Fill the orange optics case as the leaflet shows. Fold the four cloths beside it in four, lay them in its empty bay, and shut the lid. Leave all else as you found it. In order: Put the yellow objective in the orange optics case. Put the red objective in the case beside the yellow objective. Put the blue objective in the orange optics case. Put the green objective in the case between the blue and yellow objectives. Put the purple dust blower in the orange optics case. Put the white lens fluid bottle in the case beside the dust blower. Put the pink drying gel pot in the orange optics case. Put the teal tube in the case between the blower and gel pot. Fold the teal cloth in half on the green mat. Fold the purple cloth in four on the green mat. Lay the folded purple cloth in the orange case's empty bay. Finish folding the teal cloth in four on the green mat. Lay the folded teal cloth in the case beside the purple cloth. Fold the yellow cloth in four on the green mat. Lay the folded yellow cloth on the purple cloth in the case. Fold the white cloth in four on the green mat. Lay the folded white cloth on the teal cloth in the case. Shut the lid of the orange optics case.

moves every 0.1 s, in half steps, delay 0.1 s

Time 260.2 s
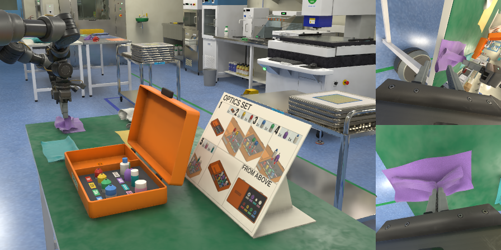C516 R361624701499600500541500409002e383524653 L348626744531565430526424441041e297551730

R442512472
R444512472
R448512476e484504506
R450512476
R456512478
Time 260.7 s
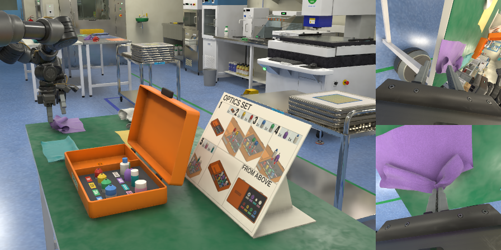C516 R346627694500600500541500409002e380526654 L348626744531565430526424441041e297551730

R460512480
R462510482e486524504
R464510482e488532502
R464512482e490526500
R468510486e488516502
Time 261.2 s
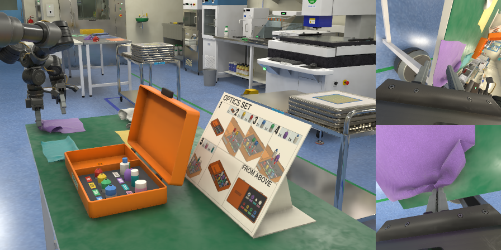C516 R335630689500600500541500409002e376531655 L348627744531565430526424441041e297551730

R478506488e488508504
R486504492e492506502
Re498506500
hold
R500500500
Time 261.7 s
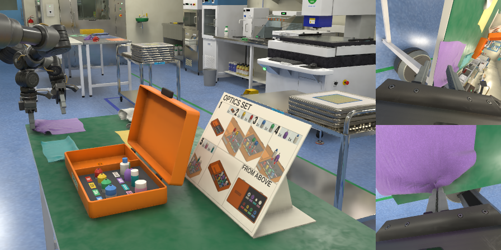C516 R330632686500600500541500409002e374534655 L348626744531565430526424441041e297551730

hold
R498500500500500500510
R500498500500500500506 L500498498502502500500
R500498500500500500520 L502498498504506498500
L504496496510512494500
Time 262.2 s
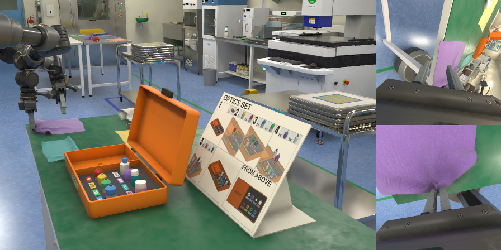C516 R330632686500600500541500409012e374534655 L348626744531565431525424440041e297551730

R500496498500500500524 L504494496516518492500
R502484498 L504490494520522492500
R506474498500500500512 L506490494522524490503e502462514
R510464498 L506490494522524490500e496462516
R514462496500502500500 L506490494522524490505e494468512
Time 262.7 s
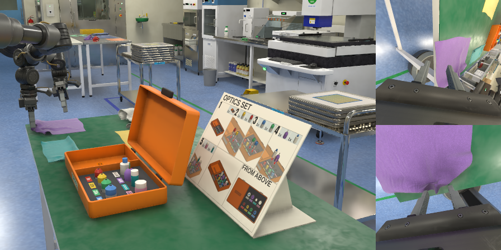C516 R330628686500600500541500409048e375532655 L350625743524574437508434426042e299544732

R518468498500512500500 L506490494522524490500
R526480498500522500500 L506492494522524490500
R532490498500530500500 L506490496522522490500
R536496500500534500503 L506490496522522490500
R538500500500536500500 L506492494520524490500
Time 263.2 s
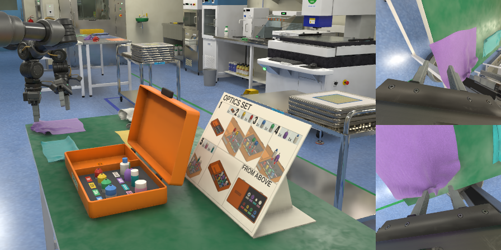C516 R337622685500600500524500403048e381528653 L351622741519583448485451414046e295537737

R538500498500536500500 L508494494520524490504
R538500498500536500500 L508494494522524490500
R538500498500534500500 L508494494522524490500
R538500500500534500500e522488488 L506494494520526494500
R538500500500536500500e520480490 L504496492518528498500
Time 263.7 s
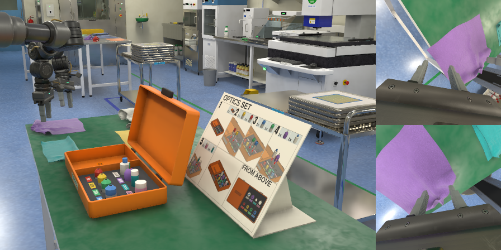C516 R346622685500600500495500400051e388529649 L353621740517590460464468412050e290531741

R538498500500536500500e522486486 L506498490516530500500
R540500498500534500500e522498486 L506500492516528502500
R540500498500534500500 L506500492516528502500
R538500498500536500500 L504500492518530500500
R536498500500536500500 L506500494518530500500
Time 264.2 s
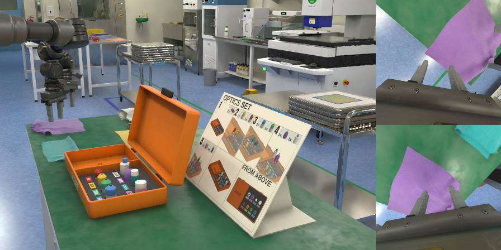C516 R357622685500600500460500408051e394527645 L355621738508596473439483422050e295527738

R538500500500536500500 L504502492516528500500
R538500500500534500500 L506502492516528500500
R538500498500534500500 L506502492518528502500
R536500498500534500500 L508502492518530502500
R538500498500536500500 L508500492516530500500
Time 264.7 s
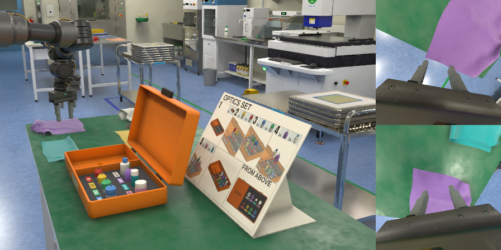C516 R367622685500600500432500426051e400529641 L356621736502599487420494440050e300523735

R538498500500536500500 L506500494516526500500
R538498500500534500500 L504502494514524500500
R534500500500532500500 L504502494510518500500
R532500500500530498500e508488494 L504500496506510500500
R524500500500522498500e504478500 L502498500504504500500
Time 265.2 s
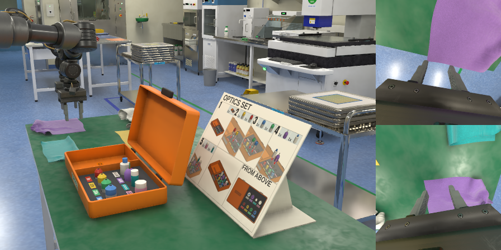C516 R376622685499600500414500449051e404530636 L358622734500600498410500457050e304520732

R514498500500512500500e502484502
R504500498500506500500 L498500500
R502498500500502500500
hold
hold
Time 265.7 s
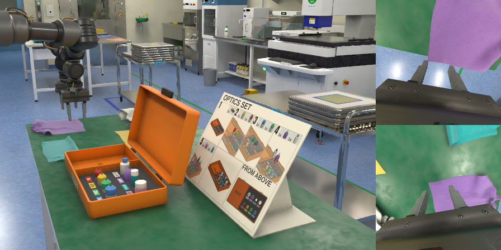C516 R380622685500600500409500459051e405527636 L358621734500600500409500459050e305520732

R500504500 L498504500
R500512500 L498512500
R500524500 L500524500
R500532500 L502534500
R500540498 L500540502
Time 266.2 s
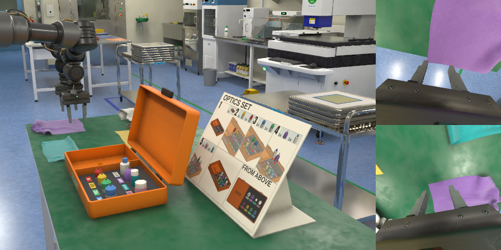C516 R380625685500600500409500459051e405529636 L358625734500600500409500458050e305521731

R500540500 L500540502
R500534500 L500532500
R500522500 L500522500
R500514498 L500516500
R500512498 L500512500
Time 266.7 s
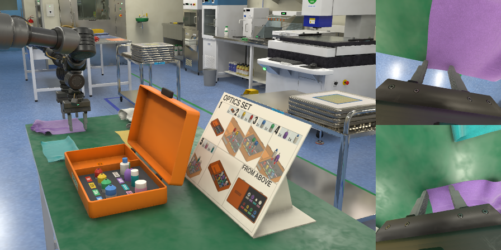C516 R380633685500600500409500459051e403535637 L358633735500600500409500458050e307528729

R500508500 L500508500
R500504500
R500504500500500500497
hold
hold
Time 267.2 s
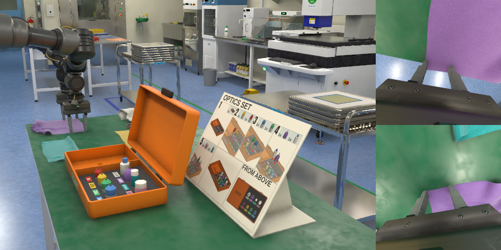C516 R380635685500600500409500459048e402536636 L358635735500600500409500458050e307530729

L500502500
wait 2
R500504500500500500497 L500502500500500500495
hold
R500502500500500500497 L500502500500500500495
hold
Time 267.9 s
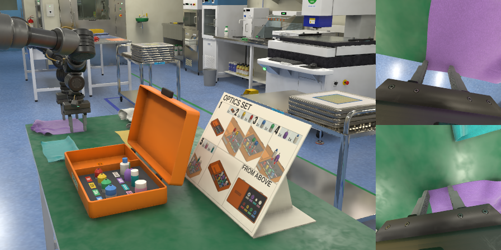C516 R380635685500600500409500459043e403536636 L358635735500600500409500458050e307530729

hold
hold
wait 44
R500504500500500500497 L502502500500500500494
hold
hold
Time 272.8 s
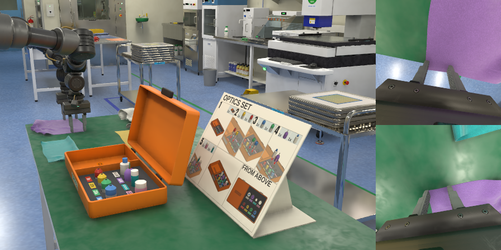C516 R380635685500600500409500459043e403536636 L358635735500600500409500459045e307530729

hold
hold
hold
L500502500
hold
R500504500500500500494 L500502500500500500495
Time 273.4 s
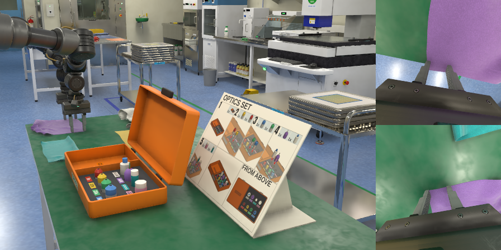C516 R380635685500600500409500459041e403536636 L358635735500600500409500459039e307530729

hold
hold
hold
R500502500500500500494 L502502500500500500495
hold
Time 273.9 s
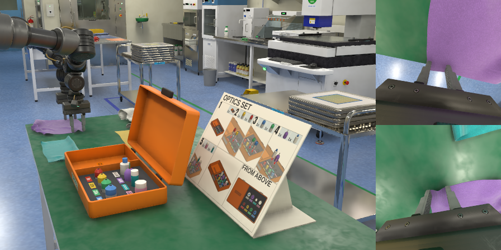C516 R380635685500600500409500459035e403536636 L358635735500600500409500459034e307530729

hold
hold
R502504500500500500495 L500502500500500500495
hold
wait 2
R502502500500500500495 L500502502500500500495
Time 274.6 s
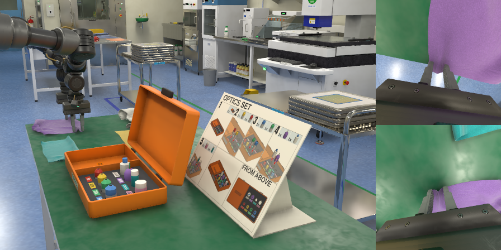C516 R380635685500600501409500459025e403537636 L358635734500600500409500458025e307530729

hold
hold
hold
R500504498498500498494 L500502500500500500494
hold
R500504500500500500500
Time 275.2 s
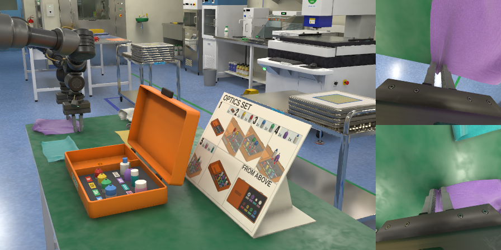C516 R380635685500600500409500459015e402536636 L358635735500600500409500459014e307530729

hold
R500504500500500500495 L502502500500500500495
hold
hold
hold
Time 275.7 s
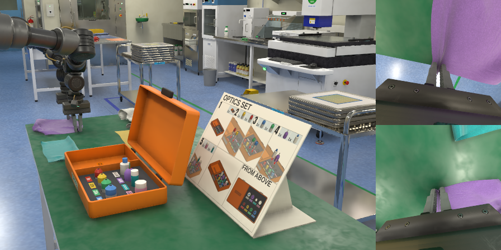C516 R380635685500600500409500459010e402537637 L358635734500600500409500458009e307530729

R502504500500500500497 L500502500500500500497
hold
L500502502500500500504
hold
R502504498500500500495 L500502500500500500495
hold
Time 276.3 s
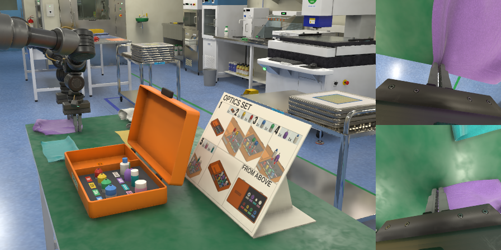C516 R380635685500600500409500459004e402537636 L358635734500600500409500459004e307530729

hold
hold
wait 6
R500496498 L500496500
R498486498 L498486500
R496470498 L494468500
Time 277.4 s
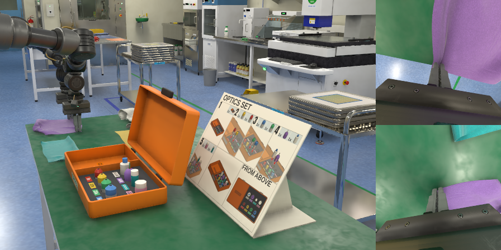C516 R380634685500600500409500459002e403536636 L358634734500600500409500459002e307529729

R492454496e508464502 L490452498
R486440494 L484440494
R480432492 L478434492
R474428490e504446504 L474428492
R470428488 L470426490
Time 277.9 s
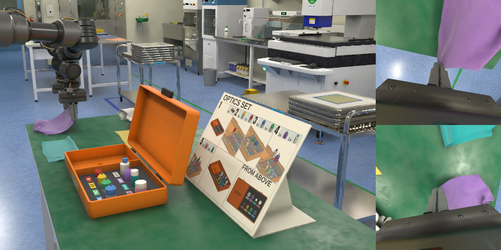C516 R376620683500600501409500459002e405527636 L354620733500600501409501459002e302519734

R466424488 L468424490
R468426488e490412508 L466426490
R474422490e484404508 L472422492
R480420492e490416498 L478420494
R490418496e490420492 L490418498
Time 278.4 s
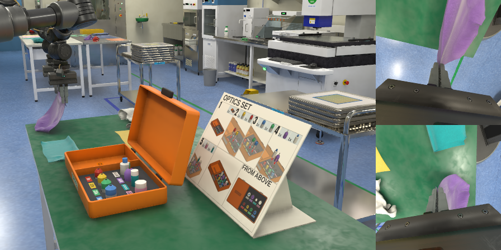C516 R369602681500600501409501459002e404508637 L346602731501600501409501459002e292504740

R504420502e492426488 L504420502
R522426508 L522426508
R538434516 L538434516
R552452522 L552452522
R556472526 L556472524
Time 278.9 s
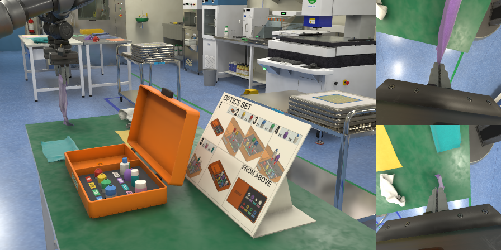C516 R373580683500600500409500459002e403491633 L350580733500600500409500458002e291491737

R544484520 L544484520
R528490512 L528490512
R512494506 L512494506
hold
hold
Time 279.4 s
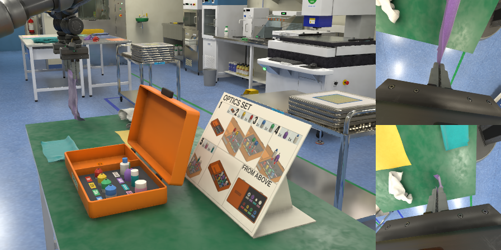C516 R382577686500600500409500459002e403489632 L359577737500600500409500458002e300490731

hold
hold
hold
hold
hold
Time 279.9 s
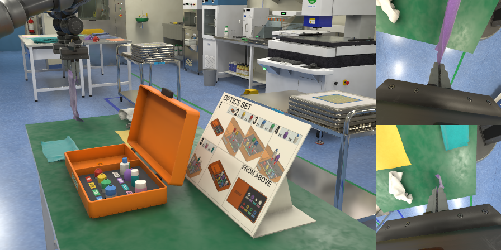C516 R382577686500600500409500459002e403489632 L359577737500600500409500459002e300490731

hold
hold
hold
hold
hold
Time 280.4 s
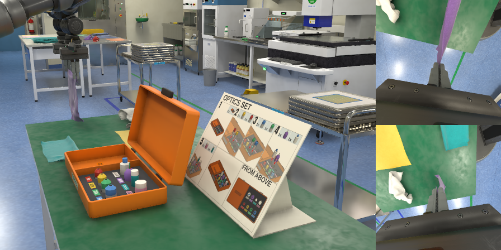C516 R382577686500600500409500459002e403489632 L359577737500600500409500459002e300490731

hold
hold
hold
hold
hold
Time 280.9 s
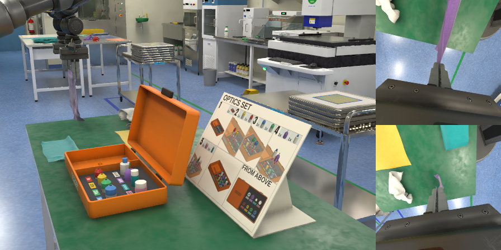C516 R382577686500600500409500459002e403489632 L359577737500600500409500459002e300490731

hold
R498506498 L498506500
R496514498 L494514498
R490528496 L490528496
R484538494 L486538494
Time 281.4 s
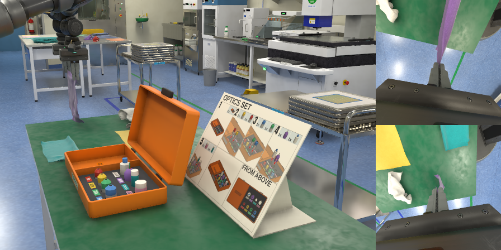C516 R381579686500600500409500459002e404490632 L358579737500600500409500459002e299490731

R478544490 L478544490
R474544488e498522510 L472544488
R466542484 L468542486
R462538484 L464538484
R462536484 L462536482
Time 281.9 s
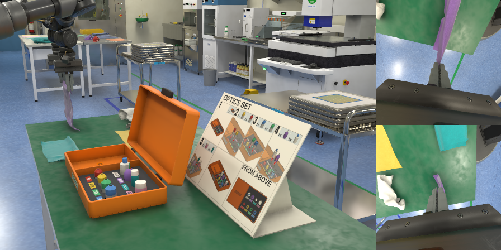C516 R374590683500600500409500459002e404496635 L351590734500600500409500458002e295497736

R464538484 L462538482
R464538484 L464538484
R462540482 L464538484
R464538482 L464538482
R464538484 L462540484
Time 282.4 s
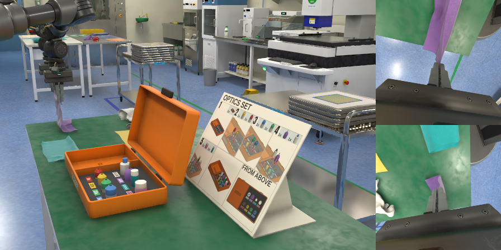C516 R364601679500600500409500459002e402504638 L342600729500600500409500458002e289502741

R464540484 L464540484
R464538484 L464538484
R466536484 L466536484
R470532486 L470532486
R478524490 L478524490
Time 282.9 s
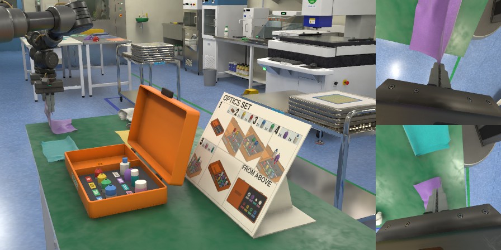C516 R355611674500600500409500459002e399513642 L332611725500600500409500458002e284509744

R486514494 L486516494
hold
hold
R500500500
hold
R500500500
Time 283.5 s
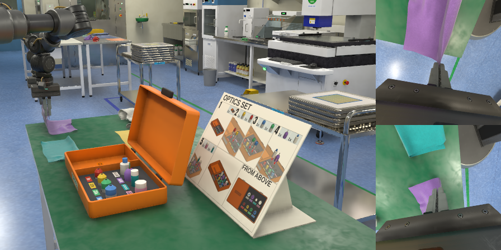C516 R352614673500600500409500459002e397516643 L330614724500600500409500458002e283512745

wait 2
R504502500e500494500 L504502500
R506506502 L506506502
R510510504 L512512504
R516516506 L518516506
R520520508 L524518506
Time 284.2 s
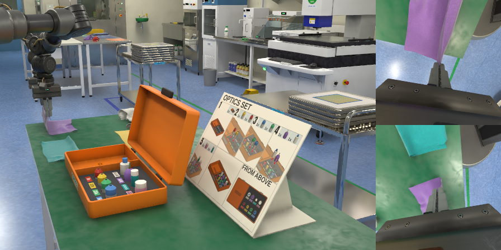C516 R354615674500600500409500459002e397516643 L331615725500600500409500458002e284513745

R522520508 L526520508
R522520506 L526520508
R520522508 L524520508
R520520508 L524520508
R524520510 L526520510
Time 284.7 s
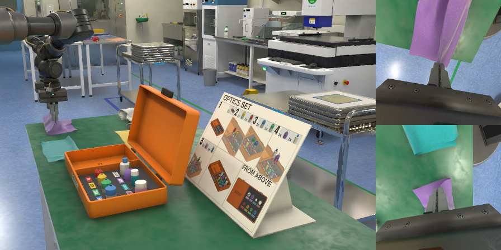C516 R359620676500600500409500459002e399520642 L338620727500600500409500458002e289517742

R526520510 L526520512
R526520510 L526520510
R526518512 L526518510
R524518512 L524518510
R516520508 L518522508
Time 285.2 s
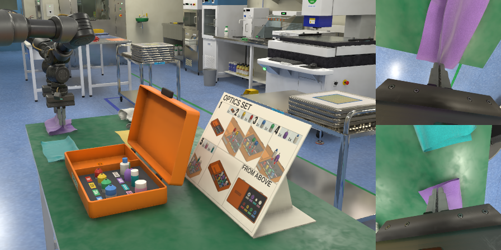C516 R366626679500600500409500459002e400523641 L345626730500600500409500458002e295522739

R508526502 L510526504
R500528498 L498526500
R492526496e492514504 L490526496
R492520496 L492520496
R494514498 L494516498
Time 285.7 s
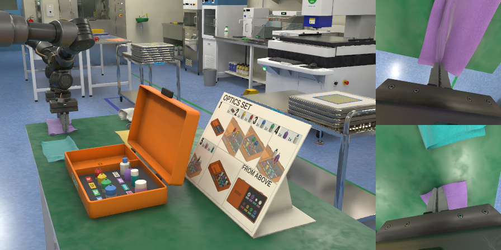C516 R368632680500600500409500459002e400528641 L346632730500600500409500459002e297526737

R498510500 L494516498
R500506500 L500508500
hold
hold
hold
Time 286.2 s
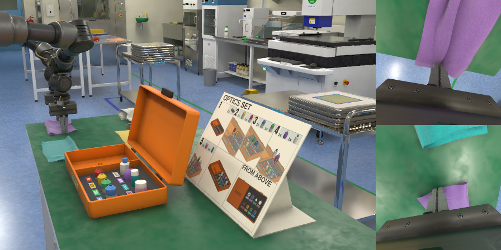C516 R367634679500600501409500459002e399529641 L346635730500600500409500459002e297528737

R500502500
R500502500498500500510 L500500500500500500510
R504502502500500500508 L504502502500500500508
R506502502500500500516 L508502504500500500516
R508502504 L508502504
R510502504500500500514 L508502504500500500515
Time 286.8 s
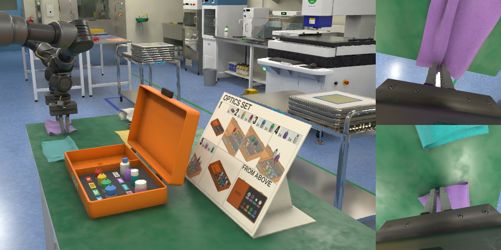C516 R367634680500600500409500459010e399530641 L346635730500600500409500458011e298528737

R510502504 L508502504
R510502504500500500508 L508502504500500500508
R510502504 L510502504
R510502504500500500507 L510502504500502500507
R512502504 L510502504
